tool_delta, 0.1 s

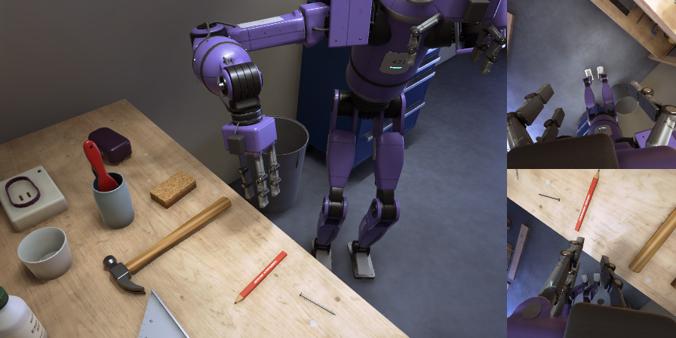R 14 614 633, 15 94 -29, -84 28 47, 40. L 400 371 760, 0 100 0, -100 0 7, 128. Camera 739, 0 66 76, 100 0 0

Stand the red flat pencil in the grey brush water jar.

R516479520492496507500 L499500499500500500500
